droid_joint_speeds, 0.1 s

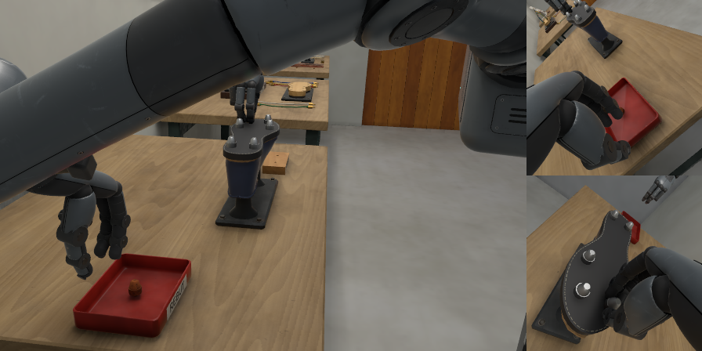R joints 94 67 -97 93 141 -57 -70, 570 -159 174, 0 0 -100, -9 100 0, 11, tips 16 35 122, 25 63 124, 6 61 123, -14 42 57. L joints 73 89 -107 66 -24 75 64, 512 450 136, -1 0 -100, -9 100 0, 30, tips 17 -24 123, 26 -70 125, 6 -70 125, -13 -40 67. Torso joints 649. Base. Camera 164 837 416, 33 -88 -34, -93 -36 2

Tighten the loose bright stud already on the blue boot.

[0.99, 0.26, -1.30, 0.94, -0.67, 1.58, 2.14, 1.00, 0.000, 0.000, 0.000, 0.000, 0.000, 0.000, 0.000, 0.000, 0.000, 0.000, 0.000, 0.000, 0.00, -0.01, 0.00, -0.03, 0.00, 0.02, 0.00, 0.68, 0.000, 0.000, 0.000, 0.000, 0.000, 0.000, 0.000, 0.000, 0.000, 0.000, 0.000, 0.000, -0.006, 0.000, 0.000, 0.00]
